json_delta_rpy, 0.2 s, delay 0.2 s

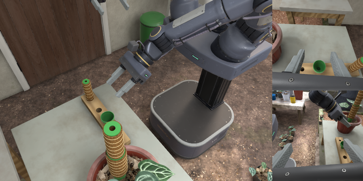R 439 -185 349, 2 92 -38, 98 5 17, 110. L 614 94 246, 81 -6 -58, -7 -100 1, 55. Camera 845 557 814, -37 -54 -75, -82 57 0

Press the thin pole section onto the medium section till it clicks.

{"left": {"position": {"x": -7.0, "y": -42.1, "z": -22.5}, "rotation": {"roll": -0.1, "pitch": -0.3, "yaw": -2.3}}}
